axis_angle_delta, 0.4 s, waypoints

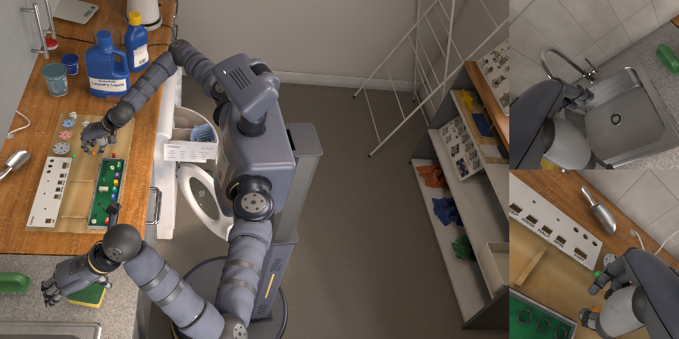R 521 -310 74, 3 -1 -100, 99 -15 3, 10, tips 15 29 124, 15 64 125, 7 44 74, -9 40 66, -21 39 59. L 489 387 402, 0 0 -100, -100 0 0, 96, tips 15 12 123, 21 -106 124, 4 -106 125, -13 -107 122, -28 -104 102. Base. Camera 323 920 1431, -21 -62 -76, -98 17 13

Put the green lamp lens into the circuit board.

right position: 8.1 -3.6 -1.3; rotation: 0.21 0.96 -0.16 1.9; gripper: 0.9; thumb: 0.0 0.1 0.0; index: 0.0 0.1 0.0; middle: 0.0 0.0 0.1; ring: 0.0 0.0 0.0; little: 0.0 0.0 0.0
left position: 0.0 0.0 0.0
base: 0.0 0.0 0.0
